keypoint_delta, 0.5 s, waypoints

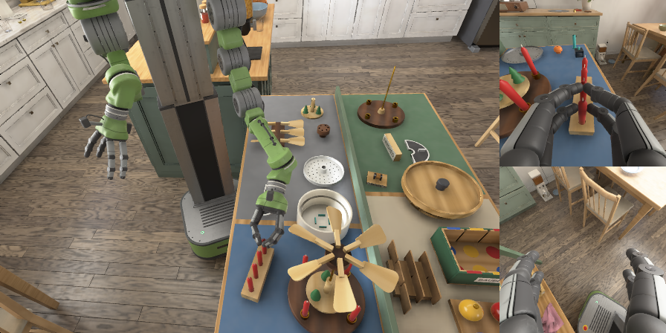R -481 563 595, -41 79 -46, -74 0 67, 126, tips 18 -74 147, 18 74 147, -18 74 147, -18 -74 147. L -17 739 413, -28 44 -85, -95 0 31, 0, tips 18 7 147, 18 -7 147, -18 -14 147, -18 14 147. Base. Camera 839, -5 71 70, 100 8 0

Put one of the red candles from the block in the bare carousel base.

R500500500m500500500 L500490500496500501505500498t500499499i500504497m500508498r500492498 B500500500
